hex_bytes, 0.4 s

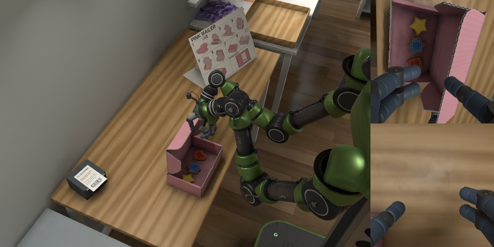R 45 1293 1191, -31 94 15, 33 -4 94, 64, tips 0 -41 145, 12 40 147, -12 40 147. L 53 1091 938, -24 96 11, -90 -27 34, 28, tips 0 23 145, 12 -22 147, -12 -21 146. Base. Camera 2156, 0 75 67, 100 0 0

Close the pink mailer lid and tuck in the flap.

8008008008008008007C68008008008008008008008008007B7B7A90B91381D848C6C800800800800800800800800800800800800
